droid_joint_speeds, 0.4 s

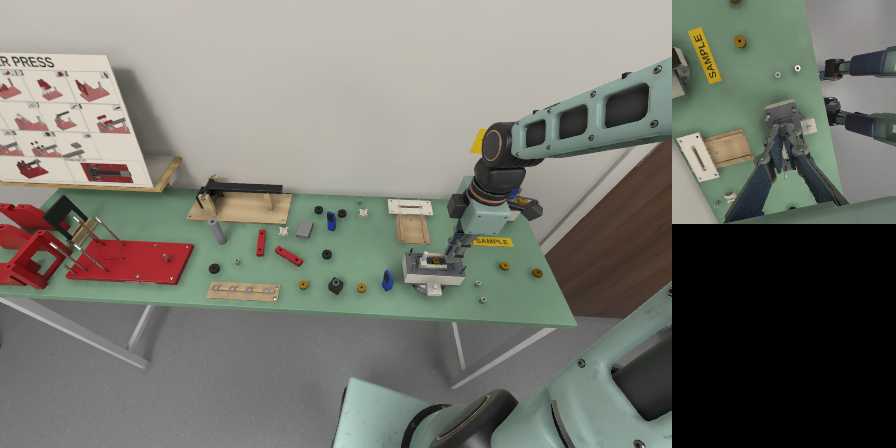R joints 41 19 48 124 -20 45 -83, 410 8 124, 0 0 -100, -97 -22 0, 7. Torso joints 372. Base. Camera -7 157 653, 61 18 -77, 29 -96 0

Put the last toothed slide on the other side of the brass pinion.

[-0.01, 0.02, -0.02, 0.02, -0.02, -0.03, 0.02, 1.00, 0.000, 0.000, 0.000, 0.000]
